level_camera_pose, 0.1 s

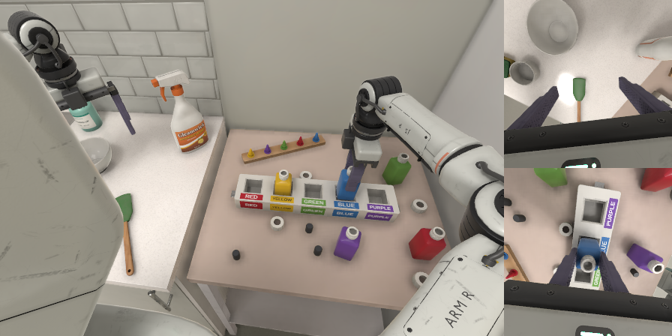R 227 568 440, 0 100 0, -14 0 -99, 45. L -397 440 491, 0 100 0, 84 0 55, 128. Base. Camera 1538, -4 76 65, 100 6 0
R557642360500600500486500401045 L401610373500600500584500555128 B500500500

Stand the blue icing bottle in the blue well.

R557646360500600500486500401042
